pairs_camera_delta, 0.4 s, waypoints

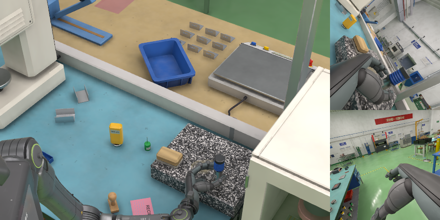R 126 739 1027, 77 39 51, 26 54 -80, 114, tips 18 -13 147, 25 124 148, 5 125 149, -15 125 145, -33 123 122. L 184 221 1960, 86 -34 38, 51 53 -68, 50, tips 17 -21 148, 28 -89 149, 7 -89 149, -12 -48 73, -26 -47 67. Camera 1629, -1 -74 -68

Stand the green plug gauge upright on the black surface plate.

R: position x=+0 y=+0 z=+0 | L: position x=-3 y=+0 z=-2 grip=+12 thumb thumb_x=+1 thumb_y=+6 thumb_z=+0 index index_x=+1 index_y=-6 index_z=+0 middle middle_x=+0 middle_y=-6 middle_z=+0 ring ring_x=+0 ring_y=+0 ring_z=+5 little little_x=+0 little_y=+0 little_z=+3
